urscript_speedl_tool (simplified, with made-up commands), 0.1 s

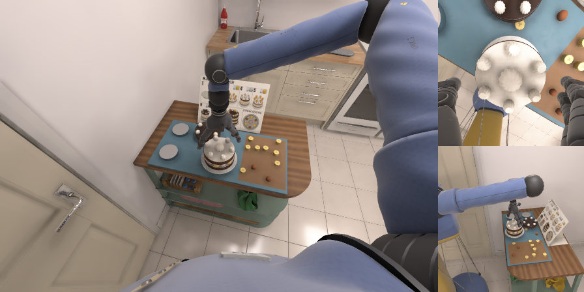R 0 626 527, 0 100 1, 96 -1 29, 152, tips 0 -96 174, 15 94 176, -15 95 176. Base. Head -8 51. Camera 1636, 0 78 62, 100 0 0

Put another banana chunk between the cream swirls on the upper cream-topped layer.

speedl(in_tool([0.005, 0.007, -0.019, 0.00, 0.00, 0.00]), a=5)
rq_move(0)
set_thumb([0.000, 0.070, 0.015])
set_index([0.000, -0.042, 0.011])
set_middle([0.000, -0.045, 0.015])
set_base([0.000, 0.000, 0.00])
set_head([0.00, 0.00])
